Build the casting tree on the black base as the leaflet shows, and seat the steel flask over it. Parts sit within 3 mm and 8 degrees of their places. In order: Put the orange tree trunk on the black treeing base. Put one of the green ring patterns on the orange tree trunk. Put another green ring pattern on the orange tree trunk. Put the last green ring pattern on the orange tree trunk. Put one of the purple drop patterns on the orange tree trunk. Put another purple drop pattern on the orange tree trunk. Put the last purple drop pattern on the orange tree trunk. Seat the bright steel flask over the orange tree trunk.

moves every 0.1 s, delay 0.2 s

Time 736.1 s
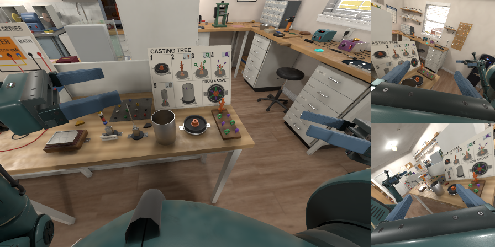C545 R562552304418506557555533576110e592604225 L462532307580507559559498419110e408601257

hold
B500498500
B501494500
B501488500
B502482500
B503476500
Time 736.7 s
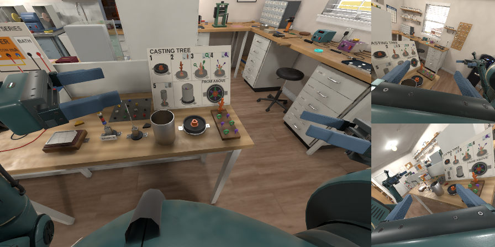C545 R562552304418506557555533576110e592604225 L462532307580507559559498419110e408601257

B503471500
B503468500
B504466500
B504464500
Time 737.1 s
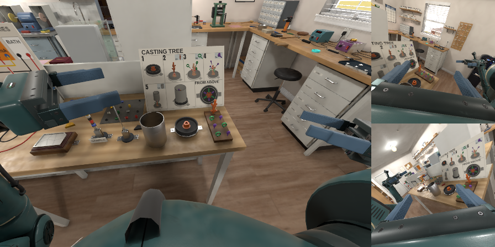C545 R562552304418506557555533576110e590604224 L462532307580507559559498419110e407601256

B504464501
B504465501
B504468500
B503470500
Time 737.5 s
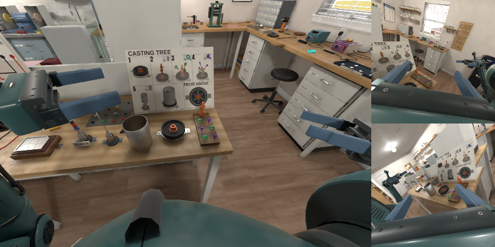C545 R562552304418506557555533576110e590604224 L462532307580507559559498419110e406601256

B503474500
B502479500
B502485500
B501491500
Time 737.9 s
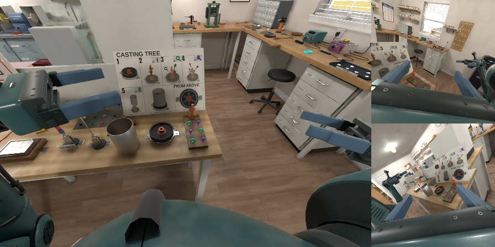C545 R562552304418506557555533576110e592604225 L462532307580507559559498419110e408601257

hold
hold
hold
hold
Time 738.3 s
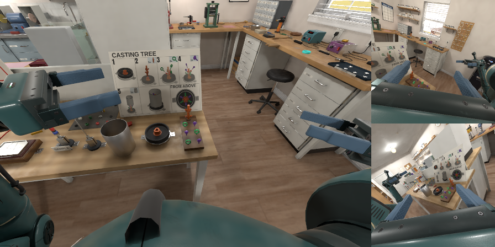C545 R562552304418506557555533576110e592604225 L462532307580507559559498419110e408601257

hold
R493501508500499498500 L490501502499498501500
R484503516499498496487 L479503505498495502500
R475506526498497493500 L468505507498493503500
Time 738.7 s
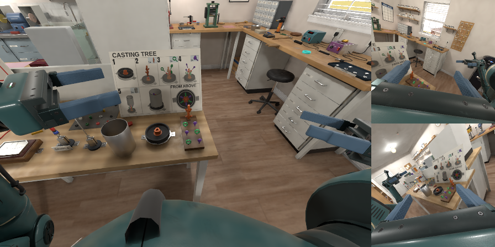C545 R562552304418506557555533576110e592604225 L462532307580507559559498420110e408601257

R470510533497497490479 L463505508497492504500
R466512538497496487500 L460505509497491504500
R464513539497495486482 L459505509497491504500e486495491
R464514540497494485500 L459506510496491503500
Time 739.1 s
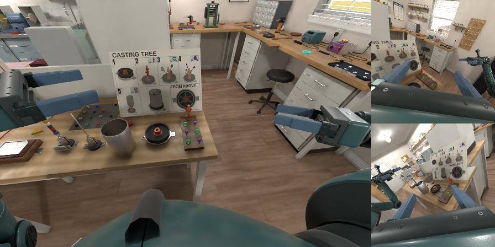C545 R551555316417518552555529578084e601600233 L448533310573513567568498426110e402599253

R465514539497494484482 L460506509496491503500
R471512532497495485500 L467505507497492503500
R477510526498496488500 L473504505498494502500
R481509522499497490500 L477503505498495502500
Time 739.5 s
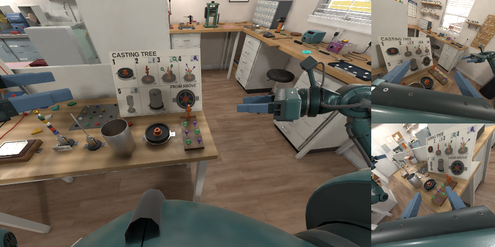C545 R535561332418538543552521583057e616584255 L431536314563520575577498436110e396597249

R484509522499498490486e499474536 L477503505497495502500
R484509523499497491500e485498539 L477502505498495502500
R482509523498497491500e473515542 L478503505498495502500
R480509523498496490490e468516542 L479503505498495502500
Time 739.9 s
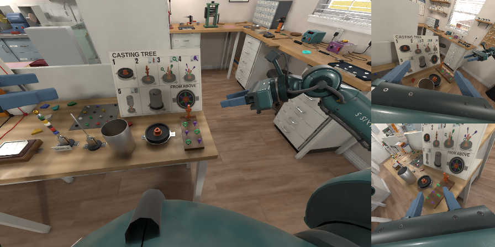C545 R527565341423551538551514585044e621568272 L421537316556524579582498442110e392595246

R476511528499495488500e462509546 L479503504498495501500
R470515533499495486500 L480503504498495501500
R466518537498495485500 L487502503
R467518537499495486500
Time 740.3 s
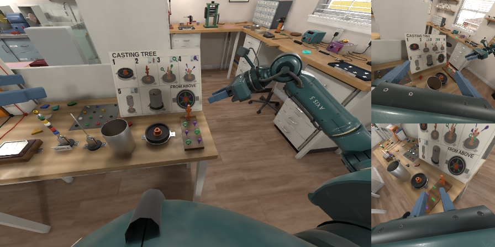C545 R517569353430564531546508588033e607573291 L412538318550528582586499448110e389593244

R472518532499495489500 L500500500
R477519525500497492500
R485519516500499495500
R492517508
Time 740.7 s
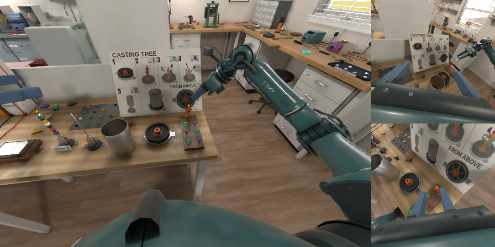C545 R503577367441577525540502591033e587571308 L410538318548529583587499450110e388592243

R497511504500500500500
hold
hold
hold
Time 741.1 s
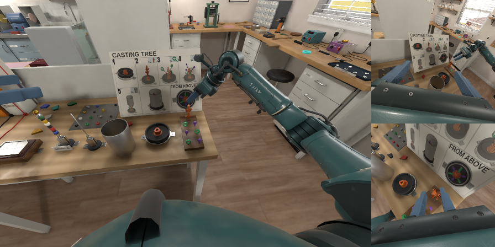C545 R500583370443579524540501592033e582572311 L410538318548528583586499450110e388592243

hold
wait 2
R499506500
R498513500500500500497
R497516501
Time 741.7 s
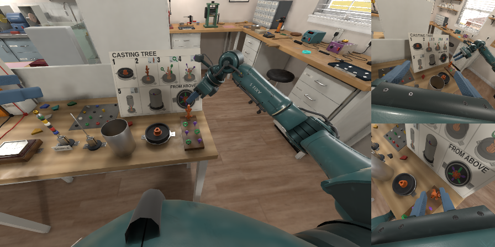C545 R500583370443578524540500592033e582572310 L410538318548528583586499450110e388592243

R497516501
R497517500500499500500
R497517501
R497515501
